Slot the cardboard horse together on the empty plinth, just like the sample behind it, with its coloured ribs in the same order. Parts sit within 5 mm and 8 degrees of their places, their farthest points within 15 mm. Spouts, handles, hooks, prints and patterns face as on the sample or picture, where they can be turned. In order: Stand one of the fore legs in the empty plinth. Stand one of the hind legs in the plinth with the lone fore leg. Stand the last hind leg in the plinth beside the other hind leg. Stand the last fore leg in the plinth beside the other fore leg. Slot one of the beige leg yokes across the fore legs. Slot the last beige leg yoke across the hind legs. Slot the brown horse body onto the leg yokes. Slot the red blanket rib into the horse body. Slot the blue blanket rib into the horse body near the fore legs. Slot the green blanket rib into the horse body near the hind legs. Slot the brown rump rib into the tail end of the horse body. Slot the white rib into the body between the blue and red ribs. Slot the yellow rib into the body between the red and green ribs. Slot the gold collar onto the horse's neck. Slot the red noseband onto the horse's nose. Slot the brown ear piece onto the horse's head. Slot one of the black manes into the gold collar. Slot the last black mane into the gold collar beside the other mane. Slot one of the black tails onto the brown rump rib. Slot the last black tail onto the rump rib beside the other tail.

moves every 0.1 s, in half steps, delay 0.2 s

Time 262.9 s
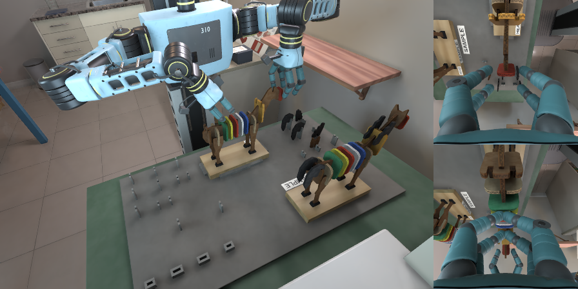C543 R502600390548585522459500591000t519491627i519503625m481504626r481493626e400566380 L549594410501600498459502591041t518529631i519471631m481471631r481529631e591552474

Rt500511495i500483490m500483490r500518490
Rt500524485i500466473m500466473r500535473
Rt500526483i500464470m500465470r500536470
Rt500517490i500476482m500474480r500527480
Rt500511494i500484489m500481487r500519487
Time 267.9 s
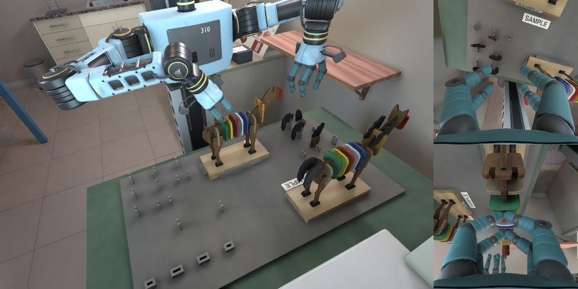C543 R502601390548585521459500591000t518492626i519503624m481504625r481493625e399566380 L563591405501600500423501436045t518531631i519470631m481469631r481530631e591548475

Ri500472478 L512518498498446501500
Rt500521488m500469475 L511518496500446500500
Ri500471478m500468474r500533475 L511518496500446500500
L513518496500446500500e499498498
Ri500472477 L513518496500448500500
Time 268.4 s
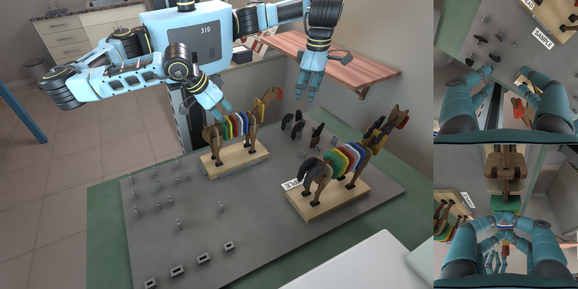C543 R502601390548585521459500591000t518492626i519502624m481503625r481494626e399566380 L566595404501600500451501413045t518531631i519470631m481469631r481530631e592549476

Rt500515492i500478483m500475481r500526481 L513518496499448498500
Rt500510496i500485490m500482488r500519488 L513518496499448498500
Rt500504499i500493496m500490494r500511494 L513520496499446498500
Rt500498502i500502501m500499499r500501499 L513518496498446501500
Rt500491504i500511505m500508503r500492503 L513518496498446501500
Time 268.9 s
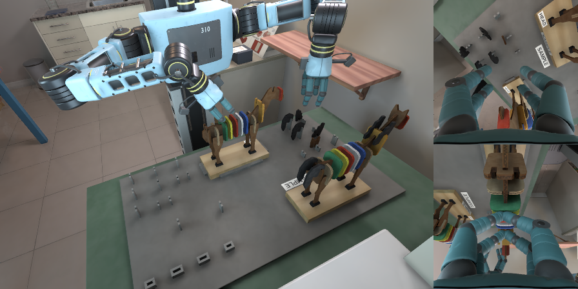C543 R501601390548585521459500591000t518492626i519502625m481503626r481493627e399566380 L569599403502600501485501401045t518531631i519470631m481469631r481530631e592549476

Ri500511504m500508503r500492503 L513518496498446501500
Rt501504498i500491494m500489493r500511493 L513518496500446500500
Rt501518489i500473480m500470478r500530478 L513520496500446500500
Rt501524484i500466471m500464469r500537470 L513520496500446500500
Rt500521486i500472476m500469473r500532474 L511518496499446498500
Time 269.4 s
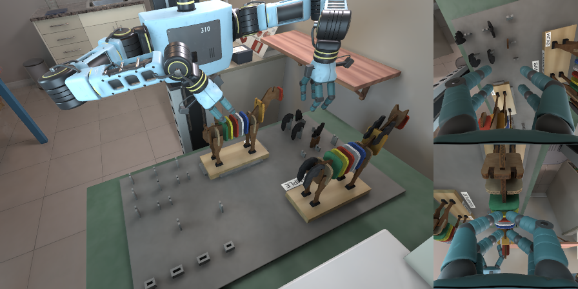C543 R501600390548585521460500591000t518490627i519505625m481505626r481492626e399566380 L572603402501600501522500402045t518531631i519470631m481469631r481530631e592551476

Rt500520488i500472478m500469475r500532475 L512518498499446498500
Rt500521488i500472478r500533475 L511518496499448498500e498500494
Rm500468475 L513518496500448500500e498500494
Ri500471477m500468474 L513518496500448500500e498500494
Ri500472477m500468473r500533473 L513518496500446500500e498500494
